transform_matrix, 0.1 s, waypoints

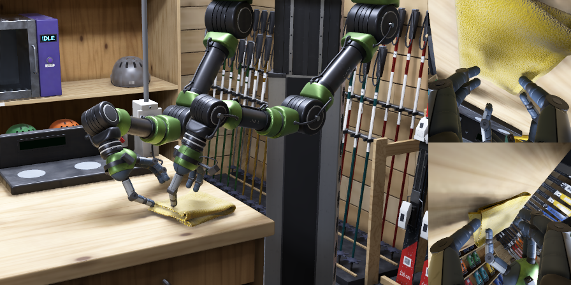R 610 -277 953, -33 68 -65, -83 12 54, 66, tips 0 -42 145, 12 41 146, -12 41 146. L 607 -202 950, -32 -22 -92, 92 -30 -24, 66, tips 0 42 146, 12 -41 147, -12 -41 147. Camera 2268 363 1561, -93 -27 -26, -28 96 0
right matrix: -0.445 -0.833 -0.329 0.610 -0.721 0.115 0.683 -0.277 -0.531 0.541 -0.652 0.953; gripper: 0.066; thumb: 0.000 -0.042 0.145; index: 0.012 0.041 0.146; middle: -0.012 0.041 0.146
left matrix: 0.218 0.924 -0.315 0.607 0.929 -0.296 -0.224 -0.202 -0.300 -0.244 -0.922 0.950; gripper: 0.066; thumb: 0.000 0.042 0.146; index: 0.012 -0.041 0.147; middle: -0.012 -0.041 0.147

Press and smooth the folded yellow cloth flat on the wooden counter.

right matrix: -0.446 -0.832 -0.331 0.610 -0.722 0.116 0.682 -0.276 -0.529 0.543 -0.652 0.940; thumb: 0.000 -0.042 0.146
left matrix: 0.217 0.923 -0.319 0.607 0.927 -0.297 -0.228 -0.201 -0.305 -0.246 -0.920 0.943; thumb: 0.000 0.042 0.145
